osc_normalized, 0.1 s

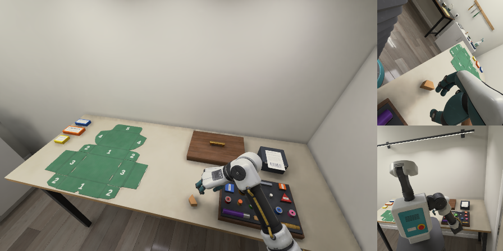R 370 -186 93, 19 2 -98, 17 98 5, 36, tips 15 21 124, 24 73 125, 6 73 126, -10 40 66, -22 40 59. Base. Camera 75 -25 706, 75 -19 -63, -25 -97 0

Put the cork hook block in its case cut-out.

[-0.003, 0.001, 0.002, 0.000, 0.000, 0.000, 0.24, 0.000, 0.000, 0.000, 0.000, 0.000, 0.000, 0.000, 0.000, 0.000, 0.000, 0.000, 0.000, 0.000, 0.000, 0.000, 0.002, -0.002, 0.053]
